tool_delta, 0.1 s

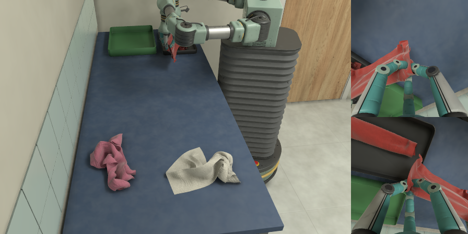R -10 730 1838, 0 100 0, -12 0 -99, 1, tips 0 -4 147, 8 8 147, -8 6 148. L -46 729 1598, 0 100 1, -14 1 -99, 2, tips 0 5 146, 11 -6 145, -5 -6 148. Base. Camera 874, 0 61 80, 100 0 0

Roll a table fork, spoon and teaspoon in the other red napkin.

R499500500500500500551t500534472i461475459m541476456 L499500500500500500547t500468474i462522464m540527454 B502494497
